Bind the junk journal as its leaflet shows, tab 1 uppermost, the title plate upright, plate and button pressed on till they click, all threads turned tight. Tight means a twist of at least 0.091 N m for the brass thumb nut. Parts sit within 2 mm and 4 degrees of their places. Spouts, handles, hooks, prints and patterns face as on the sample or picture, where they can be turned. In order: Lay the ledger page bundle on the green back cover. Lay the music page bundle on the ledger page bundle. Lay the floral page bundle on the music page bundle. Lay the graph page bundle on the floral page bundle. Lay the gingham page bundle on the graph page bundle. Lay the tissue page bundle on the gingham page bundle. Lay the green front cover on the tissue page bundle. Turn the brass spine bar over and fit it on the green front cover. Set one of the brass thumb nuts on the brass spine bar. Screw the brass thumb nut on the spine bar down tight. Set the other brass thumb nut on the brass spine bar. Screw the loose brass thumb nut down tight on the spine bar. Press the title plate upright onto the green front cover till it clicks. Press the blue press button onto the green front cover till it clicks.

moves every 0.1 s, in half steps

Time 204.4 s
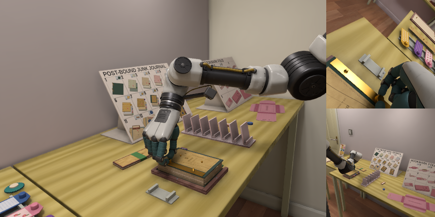C515 R498570379501600501440501420001t517535606i519559608m506543570r490540563l479539556e588521387

R501498498499604502500m500500497r500500497l501500498
R501498498499604502500m500500497r500500497l501501498
R501498498502606501500
R501498498502608501500m500500497r500501497l500500498
R501498498502610501500m500500497l500500498
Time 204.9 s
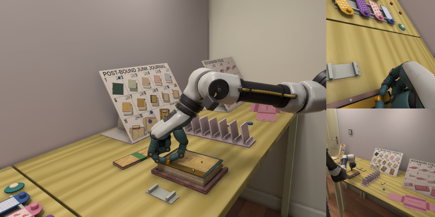C515 R498570379501600499400501498001t517535607i519559609m506543566r491540558l479540553e601530375

R503498499503614499500
R503498499503614499500m500501498r499501499l500501499
R501498498503614499500
R501498498503614499500
R501498498503616497500t505524483m500501500r500502499l500501499
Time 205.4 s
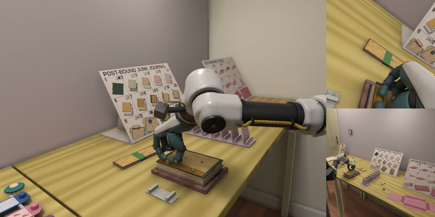C515 R499570379499600499443501582002t517535607i519558609m506544563r490541557l479541551e593531353

R501498496503616497500
R501498496501616496500
R501498496501616498500
R499498496501614498500
R501498498501604498500
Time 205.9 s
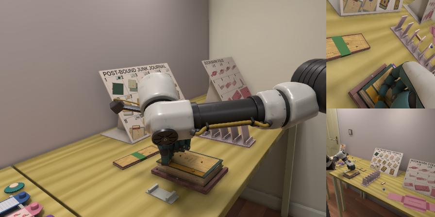C515 R499570379499600499539501592002t517535607i519558609m506545563r490543556l478542551e569518347

R501498498501588496500
R501498498499576497500
R501498498499564497500
R501496498499540497500
hold
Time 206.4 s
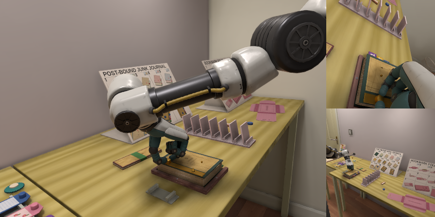C515 R499570378500600500584500554002t517535606i519558609m506545563r490543556l478542551e552499350

hold
Rt505523485i505477482
R502496501500498500500t502512494i502487493
R502496501500496500500t500499500i500499500
Rt500498500i500502500
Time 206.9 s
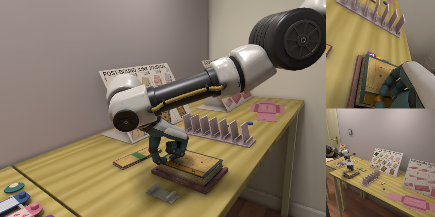C515 R499570378500600500585500552002t517534607i518558609m506545563r490543556l478542551e552499350

R503496499500494500500t500495501i500505500
R503494499500488500500t500492500i499509499m500499503r500498502l500499502
R503494497499480497500m500500506r500499504l500499503
R503492497500464500500t501498499i500504499m500500506r500497505l501498506
R503494497500446500500i500500499m500500506r500499506l500499504
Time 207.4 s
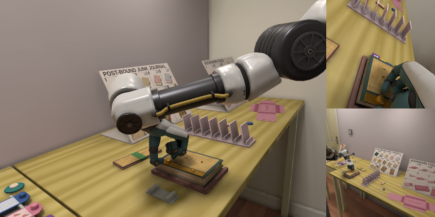C515 R498570379500600500576500565015t517526606i517568608m506545568r490541560l478540554e556505349

R504496499500422500500m500499505r500500504l500500502
R502496501500404500500m500499504r500501503l500500502
R504498501500394500500r500500502
R503498499502390501500r500500502
R501496498502388501500l500500501
